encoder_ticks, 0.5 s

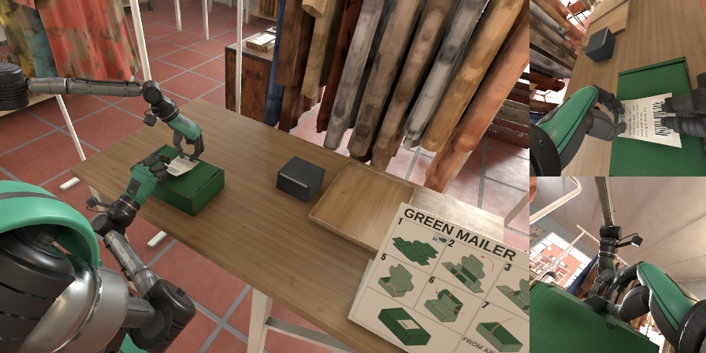R joints 30 11 -79 85 -88 -78 105, 480 71 121, 96 1 -26, 26 1 96, 26, tips 14 22 125, 24 64 126, 6 63 125, -10 39 64, -22 40 58. L joints 81 31 -88 72 91 -53 -20, 582 80 94, -7 10 -99, -54 83 12, 15, tips 15 -32 124, 24 -61 125, 7 -62 126, -10 -40 66, -21 -39 59. Torso joints 292. Base. Camera 24 -500 714, 66 35 -66, 52 -85 7
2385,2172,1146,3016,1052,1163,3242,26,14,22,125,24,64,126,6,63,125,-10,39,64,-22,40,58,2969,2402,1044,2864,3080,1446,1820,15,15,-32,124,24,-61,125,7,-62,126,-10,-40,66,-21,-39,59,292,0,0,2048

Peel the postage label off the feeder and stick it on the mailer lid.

2379,2175,1145,3037,1058,1166,3227,17,14,31,124,24,64,126,6,64,125,-10,41,66,-21,39,60,2958,2389,1037,2836,3079,1447,1808,27,15,-32,124,26,-78,128,7,-71,129,-10,-41,66,-21,-39,60,291,0,0,2048
